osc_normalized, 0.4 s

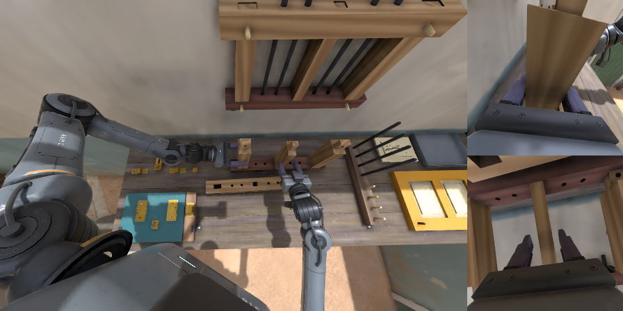R 480 -79 174, 74 45 -50, -51 86 1, 52. L 430 98 174, 49 -83 -26, -86 -51 0, 64. Base. Camera 207 26 812, 30 16 -94, 48 -88 0

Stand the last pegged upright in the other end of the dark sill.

[0.000, 0.000, 0.000, 0.000, 0.000, 0.000, -0.11, 0.002, 0.000, -0.085, 0.000, 0.000, 0.000, -0.15, 0.000, 0.000, 0.000]
